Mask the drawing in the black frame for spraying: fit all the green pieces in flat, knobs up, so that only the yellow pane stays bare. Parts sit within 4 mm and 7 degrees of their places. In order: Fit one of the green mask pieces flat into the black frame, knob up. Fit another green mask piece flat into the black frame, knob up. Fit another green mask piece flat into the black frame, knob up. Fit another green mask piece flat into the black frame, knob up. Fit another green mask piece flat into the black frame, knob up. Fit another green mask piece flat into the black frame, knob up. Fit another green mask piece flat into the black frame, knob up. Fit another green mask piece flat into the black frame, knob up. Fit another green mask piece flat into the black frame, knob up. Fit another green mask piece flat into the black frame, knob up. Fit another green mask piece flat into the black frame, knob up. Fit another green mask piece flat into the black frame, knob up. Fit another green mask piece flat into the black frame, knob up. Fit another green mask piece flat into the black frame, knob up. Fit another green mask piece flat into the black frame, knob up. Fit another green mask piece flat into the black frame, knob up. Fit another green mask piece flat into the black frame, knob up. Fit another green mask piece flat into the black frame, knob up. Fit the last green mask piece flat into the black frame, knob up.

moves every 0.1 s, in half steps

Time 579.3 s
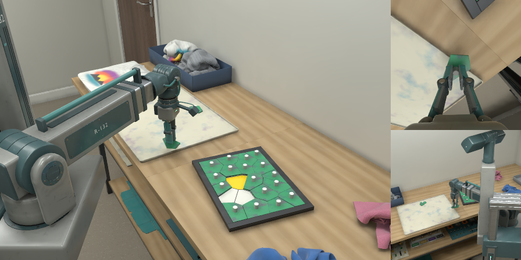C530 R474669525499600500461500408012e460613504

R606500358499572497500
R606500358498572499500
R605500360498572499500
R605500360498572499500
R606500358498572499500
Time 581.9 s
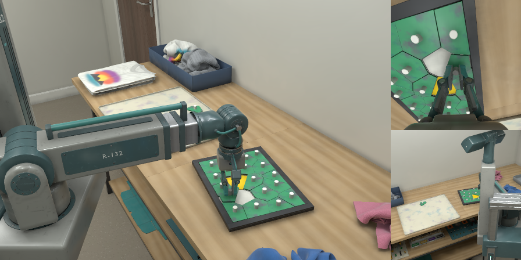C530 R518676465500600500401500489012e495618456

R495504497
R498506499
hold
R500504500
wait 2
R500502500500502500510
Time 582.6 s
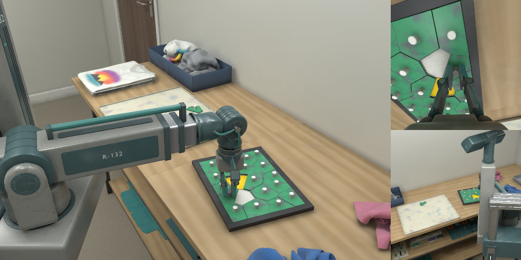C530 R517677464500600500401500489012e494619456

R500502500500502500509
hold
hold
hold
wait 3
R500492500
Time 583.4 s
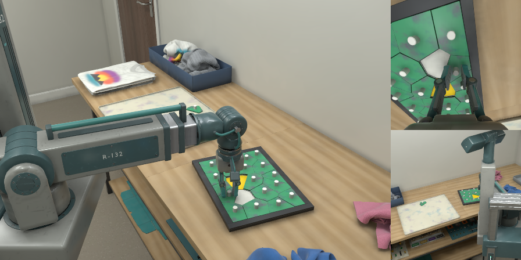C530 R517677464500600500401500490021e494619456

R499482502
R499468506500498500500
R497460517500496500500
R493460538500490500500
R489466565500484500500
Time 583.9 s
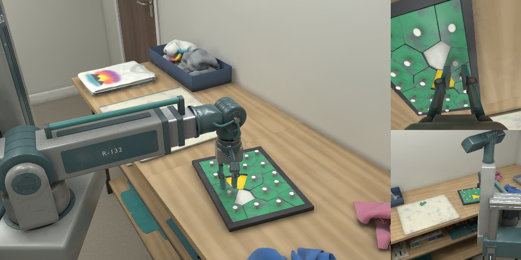C530 R517671468500600500401500487021e494615458

R484478600500476500500
R479488632500468500500
R476496656500462500500
R472500670502460501503
R470500678502458501500
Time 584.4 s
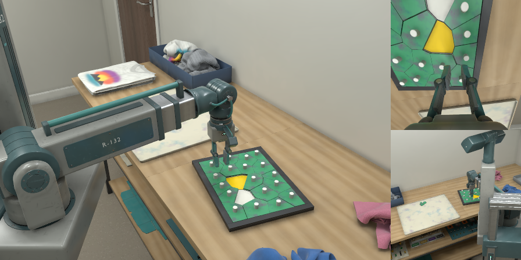C530 R513669495500600499406500465023e492613478

R468500681502458501500
R470500682502456501500
R470500682502456501500
R470500682502456501500
R469500684502456501500
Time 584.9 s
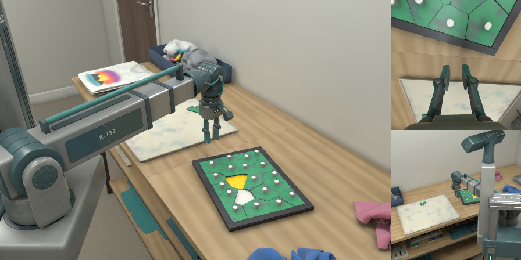C530 R507669531500600500421500439024e489612510

R470500682502456501500
R470502682502456501500
R470502682500456500500
R470500682500456500500
R470500682502458501500
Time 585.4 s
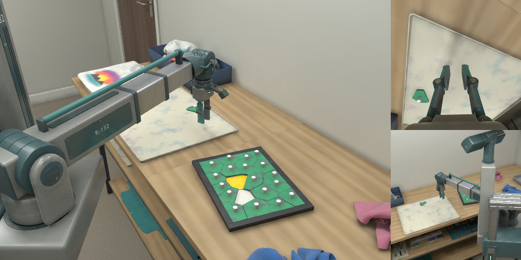C530 R501669567500600499443499418024e487612543

R468500681502458501500
R469500680502458501500
R470500674503458499500
R474504655503462499500
R477510631502468501500
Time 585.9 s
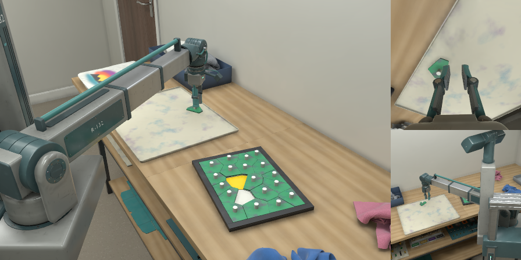C530 R495669600500600500467500406024e484612576

R482516596500476500500
R489522565500484500500
R494522536
R497518517
hold
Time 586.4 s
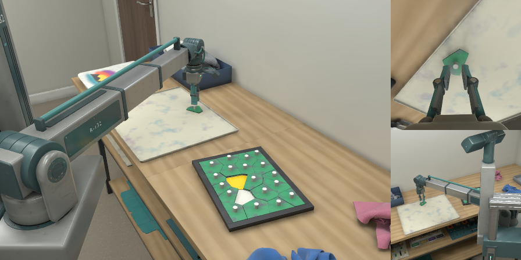C530 R493673611500600500476500403024e482616589

R499506502
hold
hold
hold
R500510500
R502520501
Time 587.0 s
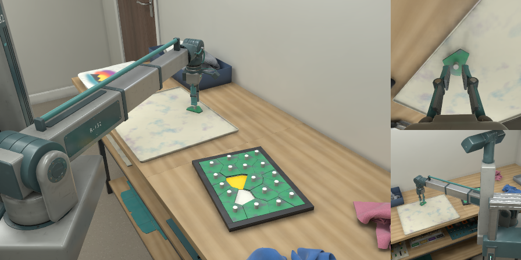C530 R493673611500600500476500403024e482616589

R502528501
R502528501
R500522500
R500516500
hold
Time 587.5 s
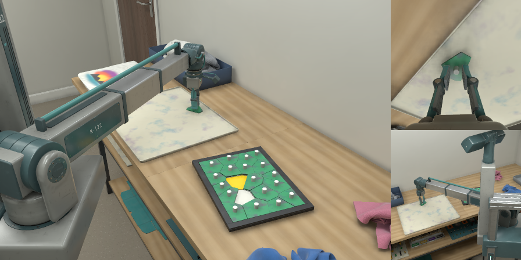C530 R493678611500600500476500403024e482621589

hold
hold
R500500500500500500476
hold
hold
hold
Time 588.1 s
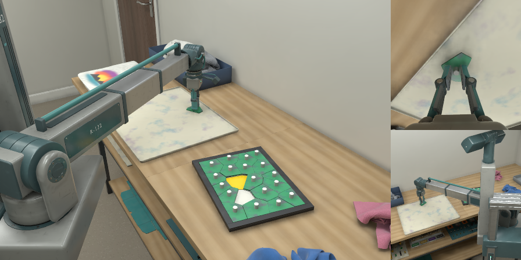C530 R493679611500600500476500403014e482621589

hold
hold
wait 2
R500490500
R501478498
R501462494500502500500
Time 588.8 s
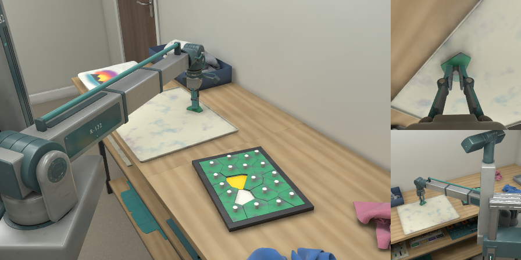C530 R493678611500600500476500403012e482620589

R503452483500504500500
R508450463500510500500
R515458437500516500500
R524474402500524500500
R530486373500530500500
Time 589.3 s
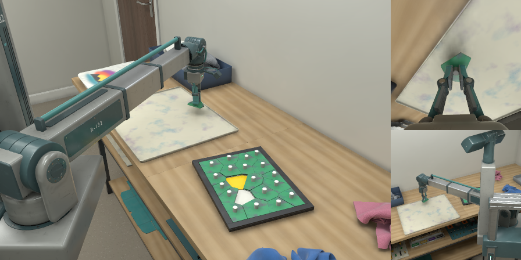C530 R495669603500600500469500405012e484613581

R535494348500536500500
R538498336500540500500
R540500328500542500500
R540500325500544500500
R540500325498544499500
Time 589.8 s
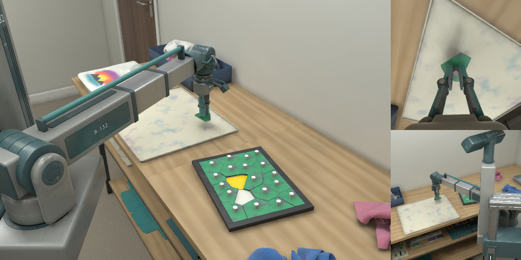C530 R503669572500600501445501417012e489612550

R540500325498544499500
R541500326497542501500
R542500325499542502500
R541500324500542500500
R540500325498544499500
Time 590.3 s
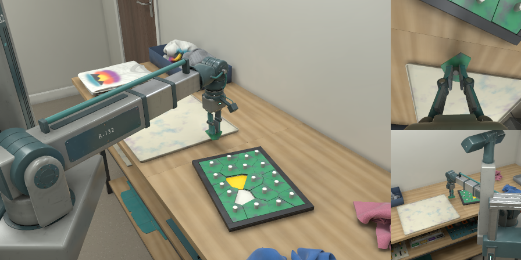C530 R511669537499600501423500436012e494612519

R540500325498544499500
R540500325498544499500
R541500324498544499500
R541500324498544499500
R541500326498542499500
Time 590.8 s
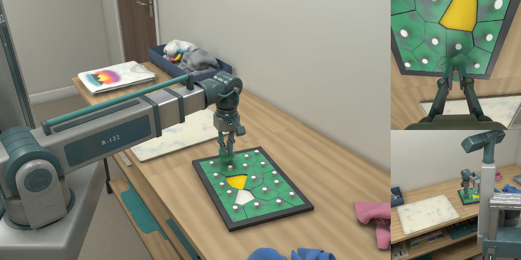C530 R519669502500600501407500462012e498612488

R540502328498542499500
R538502336498540499500
R535506348497538501500
R530508376497530501500
R523512404497524501500
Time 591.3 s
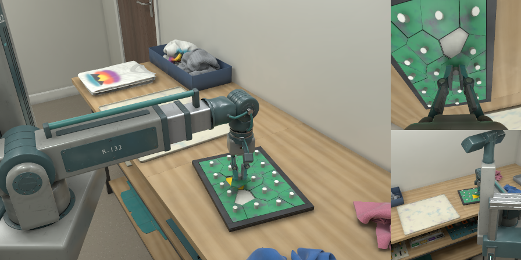C530 R526669471500600500401500488012e503613462

R516512439
R509510466500508500500
R505506484
hold
hold
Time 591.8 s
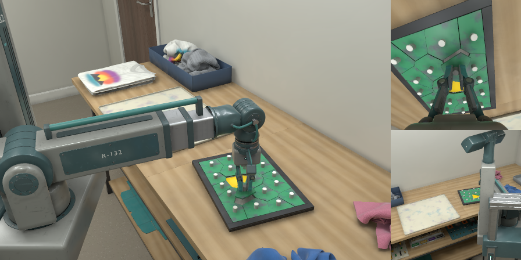C530 R528671463500600500400500495012e505615455

hold
R500506500500502500500
R498514499
R498520499
R500520500
R500520500
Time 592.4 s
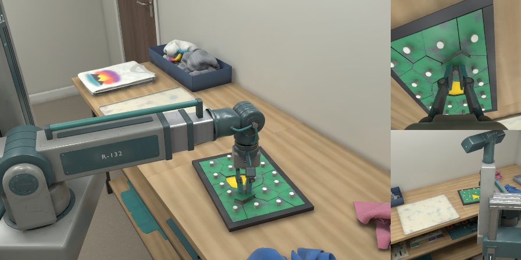C530 R528674463500600500400500496012e505617455

R500520500
R498516499
R498510499
R498508499
R500506500
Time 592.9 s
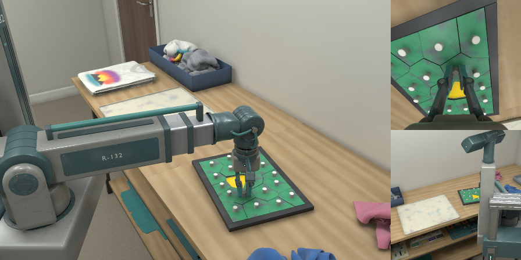C530 R528676463500600500400500496012e504619455

hold
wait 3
R500502500500500500510
R500502500500500500509
hold
hold
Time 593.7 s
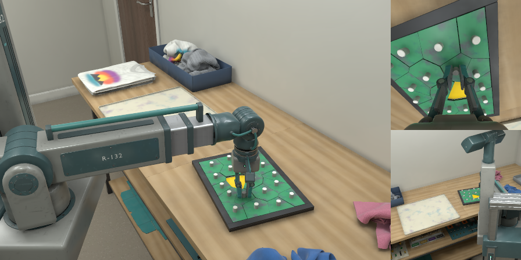C530 R528677463500600500400500496018e504619455

hold
hold
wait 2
R500478500
R500450500500500500508
R498406499
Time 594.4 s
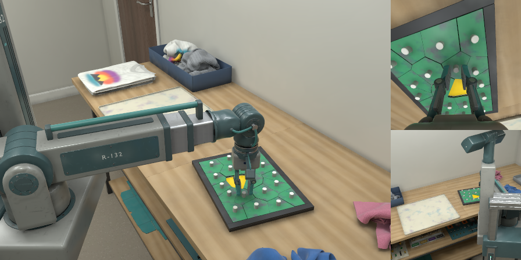C530 R528673463500600500400500496022e504617455

R494372499500500500532
R483356494
R467358489
R451392485
R441428481
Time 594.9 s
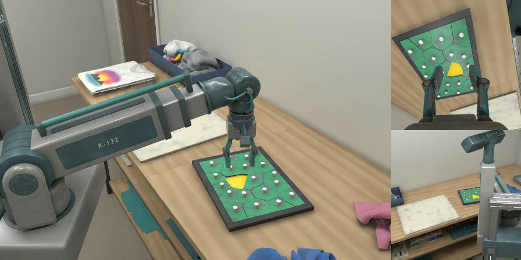C530 R523648461500600500400500496053e501597454

R448464482
R459484487
R475496492
hold
hold
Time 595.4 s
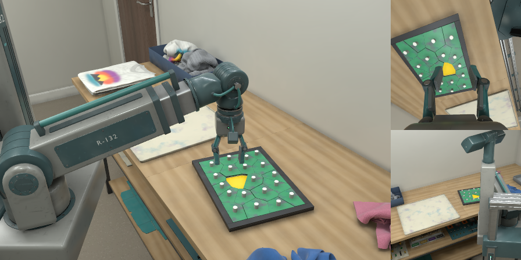C530 R516645459500600500400500496053e493593451

hold
hold
hold
hold
hold
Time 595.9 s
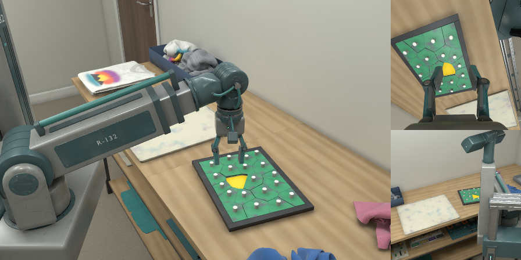C530 R516645459500600500400500496053e493593451

hold
hold
hold
hold
hold
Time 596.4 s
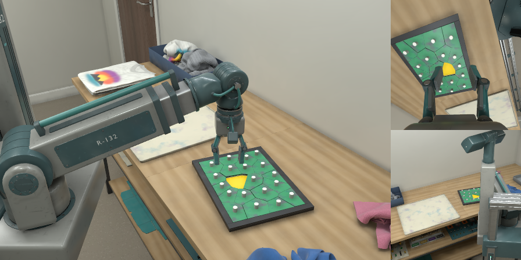C530 R516645459500600500400500496053e493593451

done
